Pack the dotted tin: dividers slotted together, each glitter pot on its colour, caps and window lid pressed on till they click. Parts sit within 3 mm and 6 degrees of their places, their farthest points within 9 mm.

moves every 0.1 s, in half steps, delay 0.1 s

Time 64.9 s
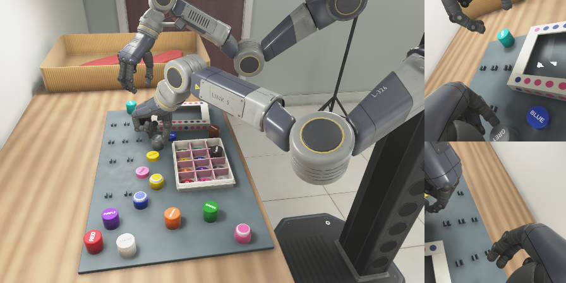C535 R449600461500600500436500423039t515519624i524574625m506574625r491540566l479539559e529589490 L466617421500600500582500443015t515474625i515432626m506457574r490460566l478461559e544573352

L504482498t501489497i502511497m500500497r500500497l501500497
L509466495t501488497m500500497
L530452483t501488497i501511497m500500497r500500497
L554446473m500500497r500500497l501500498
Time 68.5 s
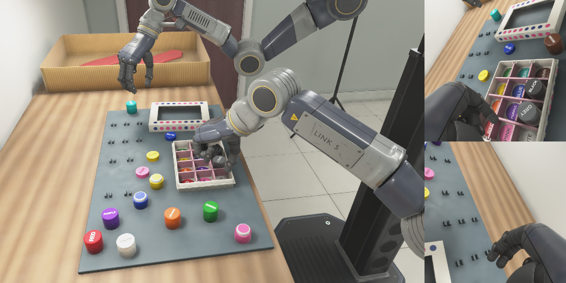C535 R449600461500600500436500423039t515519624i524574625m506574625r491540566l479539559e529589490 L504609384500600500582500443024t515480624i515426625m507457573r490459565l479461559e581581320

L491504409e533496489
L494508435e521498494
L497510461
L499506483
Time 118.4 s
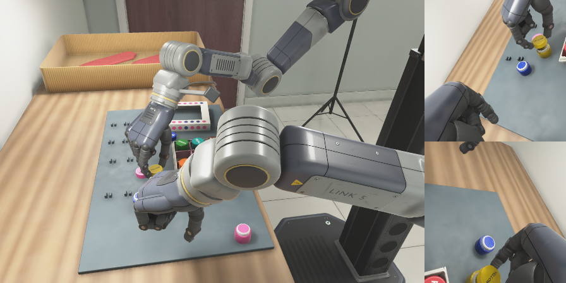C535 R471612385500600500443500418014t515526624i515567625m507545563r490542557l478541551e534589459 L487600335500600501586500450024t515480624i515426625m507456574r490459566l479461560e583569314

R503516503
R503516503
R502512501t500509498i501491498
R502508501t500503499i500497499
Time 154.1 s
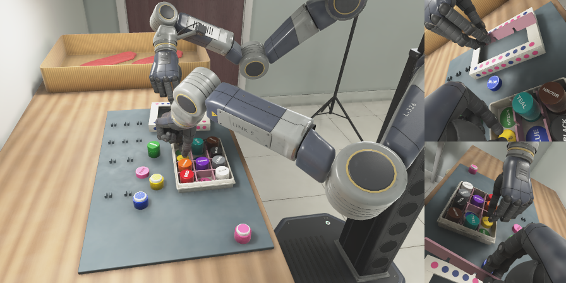C535 R477606447515598488498488401000t515540624i524553625m507552625r490543556l478541551e533592495 L484616406500600500548500412000t515463625i516444625m506456574r490460566l479461559e555575336

R503498500
hold
hold
R501496498
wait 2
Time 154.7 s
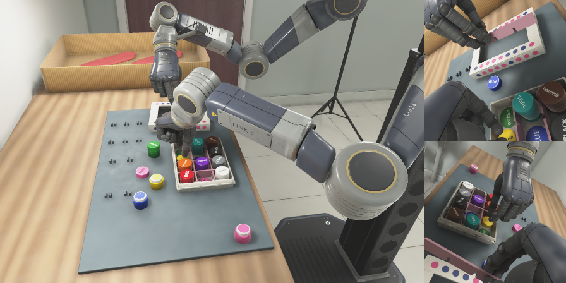C535 R477606447515598488498488401000t515539624i524552625m507552625r490543556l478541551e533592495 L484616406500600500548500412000t515463625i516444625m506456574r490460566l479461559e555576336

hold
L501506498
L500512497
L501512498
L502508501
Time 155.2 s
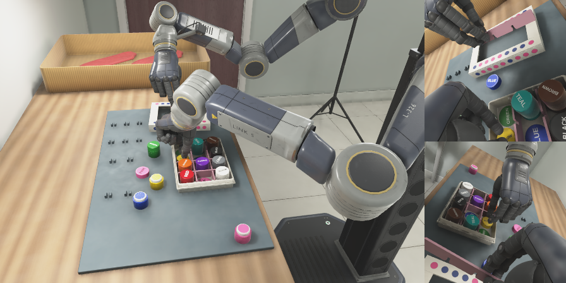C535 R477606447515598488498488401000t515539624i524552625m507552625r490543556l478541551e533592495 L484617406500600500547500412000t515463625i516444625m506456574r490460566l479461559e555576336

Rt501518492 L500504503
L502502504
L501502508
L500502513
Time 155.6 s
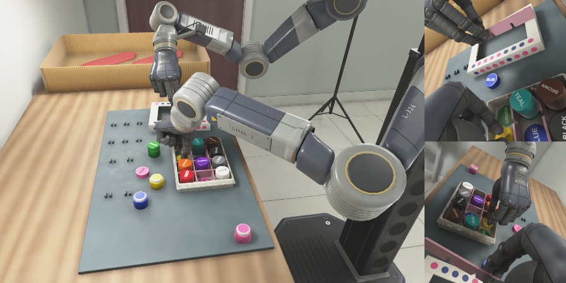C535 R477606447515598488498488401000t516539624i524552625m507552625r490543556l478541551e533592495 L483618407500600500548500412000t515463625i516444625m506456574r490460566l479461559e555577337

L500502516
L501502514
L501502508
L500502506
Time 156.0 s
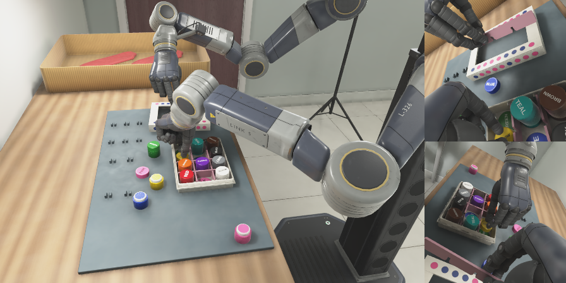C535 R477606447515598488498488401000t516539623i524552625m507552625r490543556l478541551e533592495 L483618409500600500548500412000t515463624i516444625m506456574r490460566l479461559e554577338

L502498504
L502494501t500505499i499495500
L503490500497500497500t500515499i499487500
L503488500494500495500t500515500i499485500
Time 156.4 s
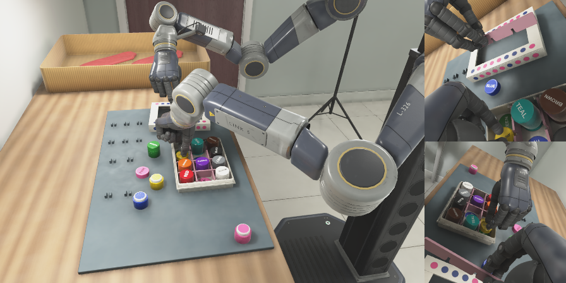C535 R477606447515598488498488401000t516539623i524552625m507552625r490543556l478541551e533592495 L483618410500600500548500412000t515463624i516443625m506456574r490460566l479461559e554576339

hold
hold
hold
hold
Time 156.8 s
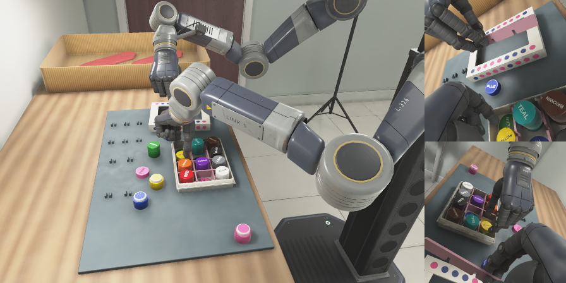C535 R477606447515598488498488401000t516539623i524552625m507552625r490543556l478541551e533592495 L483617410502600497548496412020t515478624i515429625m506456574r490460566l479461559e552574339

hold
L503498500
hold
Rt502518493i498492497m498491495
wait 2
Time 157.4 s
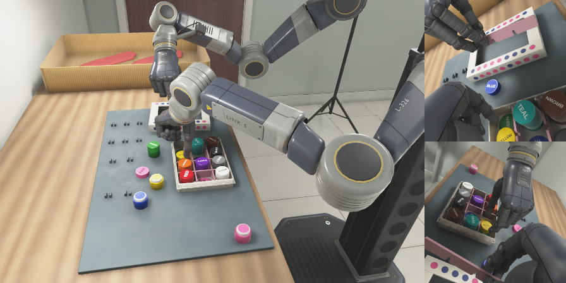C535 R477606447515598488498488401000t516539623i524553625m507552625r490543556l478541551e533592495 L483616410502600497548497412021t515478624i515428625m506456574r490460566l479461559e552574339

L503506500500500503500
L504514498502500504500
L504516498
L503514500t500495500i500503500
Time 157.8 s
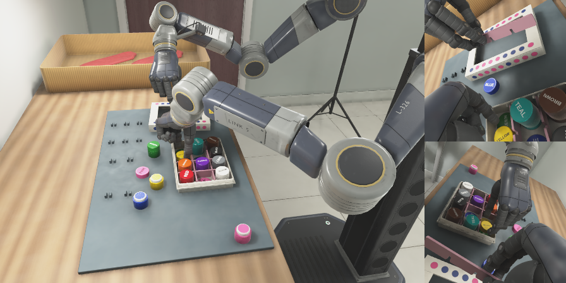C535 R477606447515598488498488401000t516539624i524553626m506552625r490543556l478541551e533592495 L483619410500600498548498412021t515478624i515428625m506456574r490460566l479461559e553576339

L502512501i500504500
L502508501t500495500
Lt500495500i500504500
Lt500498500i500502500
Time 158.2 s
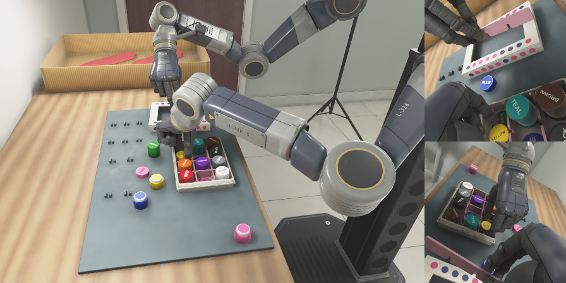C535 R477606447515598488498488401000t516539624i524553626m506552625r490543556l478541551e533592495 L483621410500600498548498412016t515474625i515431625m506457574r490460566l479461559e554577339

Lt501494499i501506499m500500498r500500498l500500499
Lt501490497i501511497m500500497r500500497l501500497
L503496500m500500497
L503482500t501488497i501512497m500500497r500500497e494486495
L501464498500498500500m500500497r500500497l501500498
L496450489500496500500m500500497l500500498
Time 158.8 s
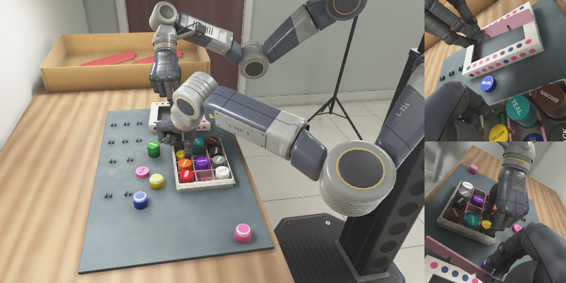C535 R477606447515598488498488401000t516539624i524553626m506552625r490543556l478541551e533592495 L483619410500600498548498412014t515473624i515432625m506457571r490460563l479461557e553576339

L489444473500492500500m500500497r500500497l500500498
L475460443502484501500m500500497l500500498
L463484417502478501500m500500497r500499497l500499498
L459500408502476501500e515492479
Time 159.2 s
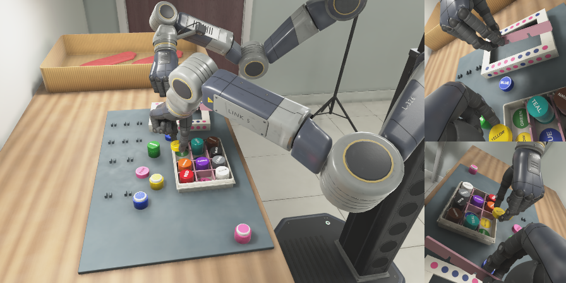C535 R477606447515598488498488401000t516539624i524553626m506552625r490543556l478541551e533592495 L480609403500600498554499416014t515473624i515432625m506456567r490460560l479461554e553572336

Rt500518493i498491496m499492496 L463504417502478501500m500499497r500499498l500499498
L475510443500484500500
L487514468500490500500
L495510488t500489497m500499499r499499499l500499499
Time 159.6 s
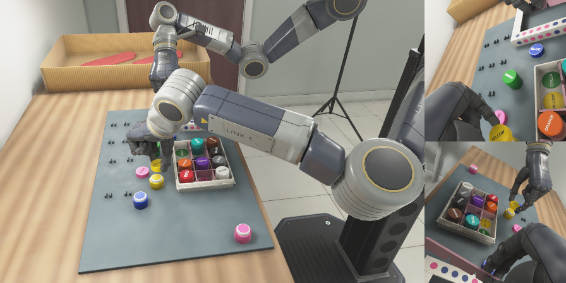C535 R477606447515598488498488401000t516539624i524552625m506552625r490543556l478541551e533592495 L472611386500600500566499425014t515473624i515432625m506456563r490459557l478459552e556571332

hold
hold
Lr500498499
hold
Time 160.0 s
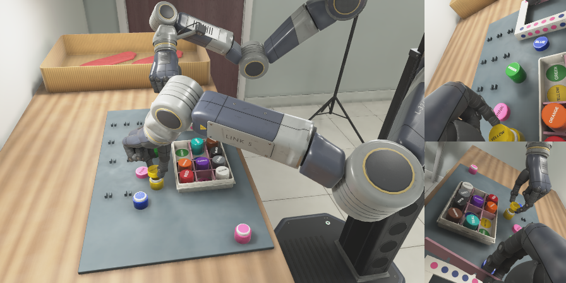C535 R477606447515598488498488401000t515539624i524552625m506552625r490543556l478541551e533592495 L471612384500600500568500426015t515473624i515432625m506455562r490458556l478458551e556572332

hold
hold
L502498501
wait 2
L503508503
L506518502
L506518502
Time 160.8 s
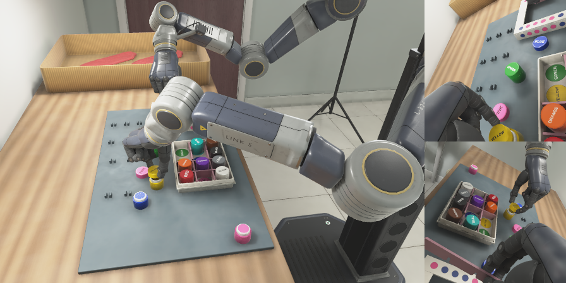C535 R477606447515598488498488401000t515539624i524552625m506552625r490543556l478541551e533592495 L471613385500600499567500426015t514473624i515432625m506455562r490457556l478458551e556572332

L504512501t501491498i501509498
L503508500t500497500i500503500
L503506500t500501500i500499500
L502502501t500502500i500498500
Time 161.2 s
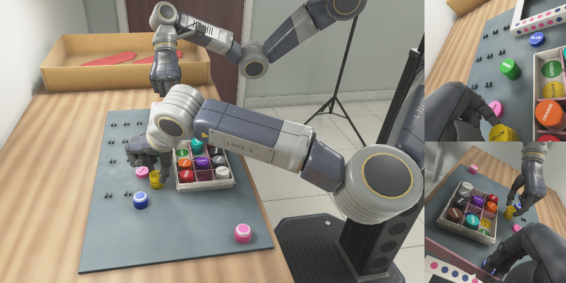C535 R477606447515598488498488401000t515539624i524552625m506552625r490543556l478541551e533592495 L472616385500600500567500426016t514473624i515431625m506455562r490457556l478458551e557574333

Lt500503500i500497500
Lt500504500i500496500
Lt500504500i500497500m500500501
Lt500504500m500501505r500501502l500501501
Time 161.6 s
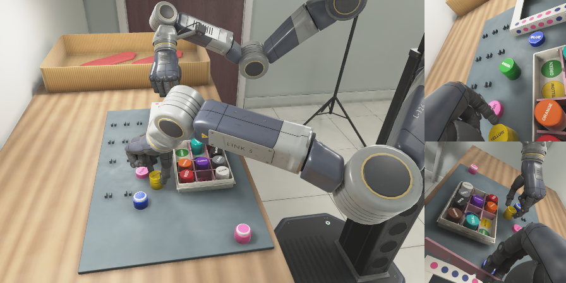C535 R477606447515598488498488401000t515539624i524552625m506552625r490543556l478541551e533592495 L472617385500600499567500426021t514477624i515428625m506455562r490457556l478458551e557574333

L503496500t501503500m500501506r500502506l501502505
L503486500m500500506r500502504l500502504
L499474502m500500506r500502507l501502504
L486474517m500501505l501502503
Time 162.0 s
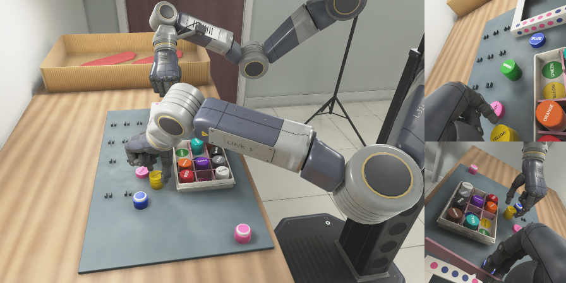C535 R477606447515598488498488401000t515539624i524552625m506552625r490543556l478541551e533592495 L471615385500600499568500426024t515480624i515427625m506455569r490459560l478460555e557574333

L473480529m500501504r500501505l501501503
L474494528m500500502r500500502e469482524
L485506518502500501500
L494512508m500500501r500500501l500499501
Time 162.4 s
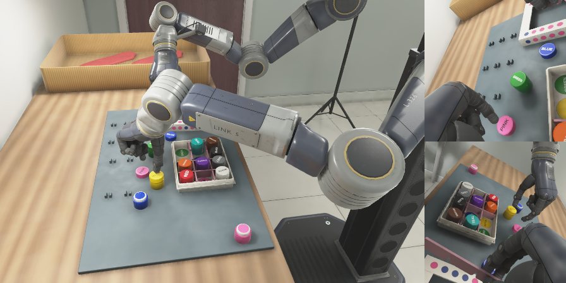C535 R477606447515598488498488401000t515539624i524552625m506552625r490543556l478541551e533592495 L467612390500600500567499426024t515480624i515426625m506456573r490460565l479462558e552570336

L502514501
L504516498
L505520497l500500501
L505526497
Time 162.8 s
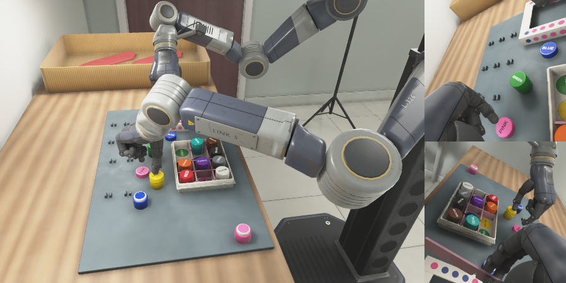C535 R477606447515598488498488401000t515539624i524552625m506552625r490543556l478541551e533592495 L466614391499600500568501426023t515480624i515426625m506457574r490460566l479461559e552571337

L504532495
L504534495
L505534497
L505534497t499503501
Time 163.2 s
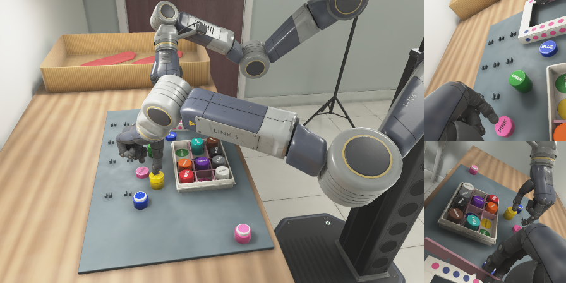C535 R477606447515598488498488401000t515539624i524552625m506552625r490543556l478541551e533592495 L466614390500600500568500426022t515479623i515426625m506457574r490460566l478461560e551571338

Lt499503502
Lt499504502
hold
hold
L504522498t499504502
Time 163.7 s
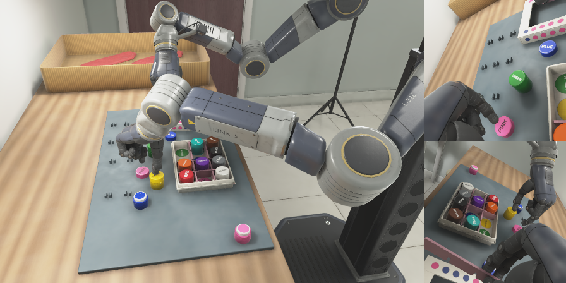C535 R477606447515598488498488401000t515539624i524552625m506552625r490543556l478541551e533592495 L466614391500600499568500426023t515479624i515426625m506457574r490460566l478461560e551571338

L501508498
L501496498t500505501
L505484497
L516480487
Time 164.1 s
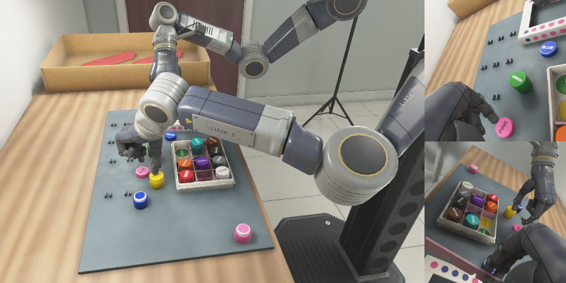C535 R477606447515598488498488401000t515539624i524552625m506552625r490543556l478541551e532592495 L466614391501600499567499426024t515481625i515426625m506457574r490460566l478461560e551571338

L525480477t500498499
L526488475e521498475
R503500500 L522496480t500497499
L513498488
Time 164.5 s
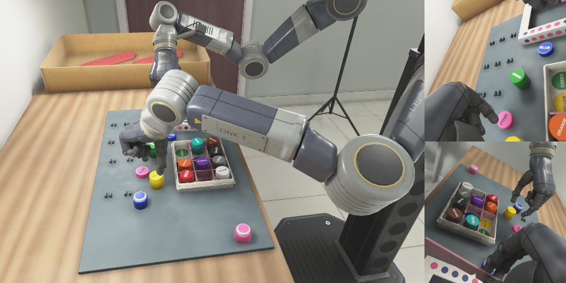C535 R477606447515598488498488401000t515539624i524552625m506552625r490543556l478541551e533592495 L469610387500600500568500426026t515482625i515426625m506457574r490460566l478461560e555571333

L507500495
hold
hold
L502512501
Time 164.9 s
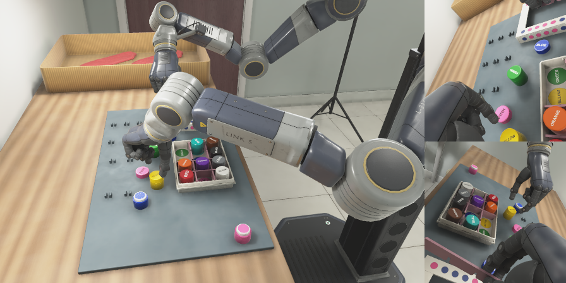C535 R477606447515598488498488401000t515539624i524552625m506552625r490543556l478541551e533592495 L471610385500600500567500426024t515481624i515426625m506457574r490460566l478461560e556571332

L502522501
L503526503
L504524501t500496500i500504500
L503516500i500505500
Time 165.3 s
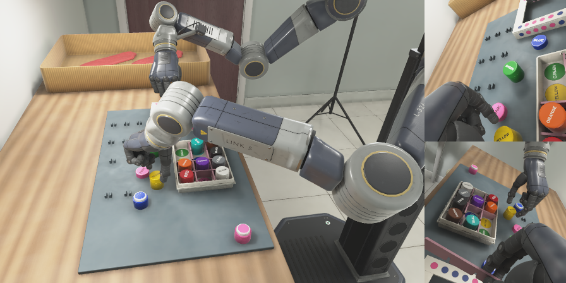C535 R477606447515598488498488401000t515539624i524552625m506552625r490543556l478541551e533592495 L471615385500600500567500426024t515481624i515426625m506457574r490460566l478461560e557573333

Ri498493497 Lt500496500
L502500501t500496500i500505500
Lt500496500i500505500
Lt500496500i500505500
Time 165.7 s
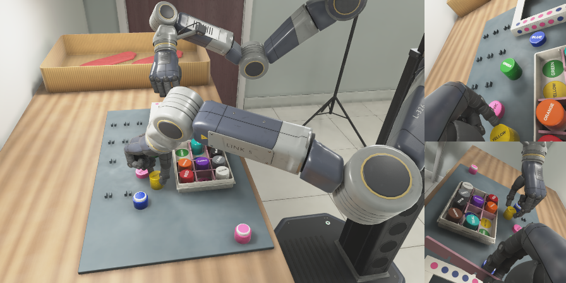C535 R477606447515598488498488401000t516540624i524553625m506552625r490543556l478541551e533592495 L471617385500600500567500426017t515476624i515432625m506457574r490460566l478461560e557574333

Lt500498499i500503499
Lt501494498i501507498m500500498r500499498l501499498
L503496500t501489497i502511497m500500497r500500497
L503494500l501499497
L503488500m500500497r500500497
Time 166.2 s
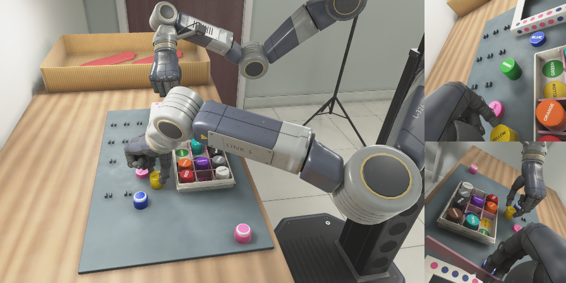C535 R477606447515598488498488401000t516540624i524553625m506552625r490543556l478541551e533592495 L471617385500600500567500426015t515475624i515433625m506456573r490460565l479460558e557574333

L502486501t501489498m500500497r500500497l500500498
L502488501m500500497r500500497l500500498
L502490501498500499500m500500497r500500497l500500498
hold
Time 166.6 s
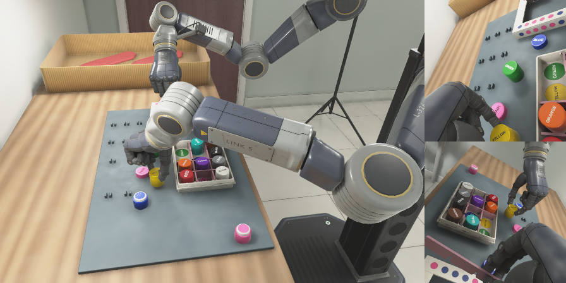C535 R477606447515598488498488401000t516540624i524553625m506552625r490543556l478541551e533592495 L471614385500600500567500426015t515475624i516434625m507456569r490460561l479460556e557573333

Lm500500497r500499497l500499498
hold
Lm500500497r500499497l500499498
R503498497 L503496500
R504500485499498502500 L503484500
